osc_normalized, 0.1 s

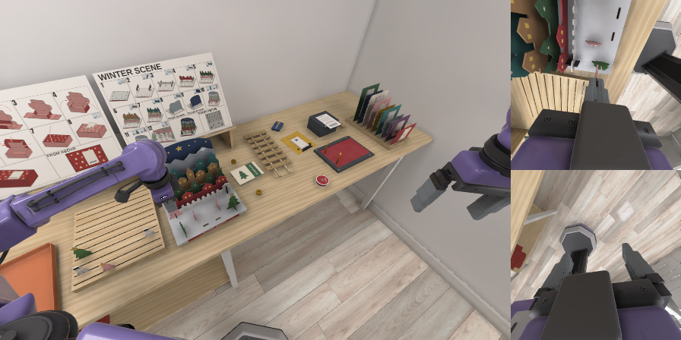R 400 -320 360, 0 0 -100, 0 -100 0, 94. L 426 323 158, -1 0 -100, -77 -64 1, 3. Base. Camera 128 13 701, 67 11 -74, 16 -99 0

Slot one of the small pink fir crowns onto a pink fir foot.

[0.000, 0.000, 0.000, 0.000, 0.000, 0.000, -1.00, 0.123, -0.114, -0.011, 0.000, 0.001, 0.006, 1.00, 0.000, 0.000, 0.000]
